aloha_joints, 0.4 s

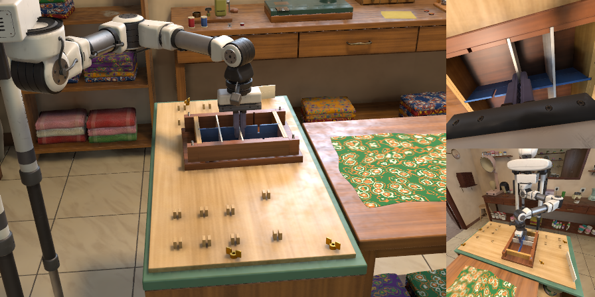R joints -65 89 91 108 92 89 46, 709 94 67, 0 0 -100, -100 -2 0, 3. Torso joints 604. Base. Camera 572 -1279 743, 6 88 -46, 100 -8 -2
[-1.143, 1.548, 1.593, 1.891, 1.600, 1.559, 0.798, 0.03, 0.604, 0.000, 0.000, 0.000]

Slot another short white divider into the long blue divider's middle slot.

[-1.143, 1.549, 1.592, 1.891, 1.599, 1.559, 0.798, 0.18, 0.604, 0.000, 0.000, 0.000]
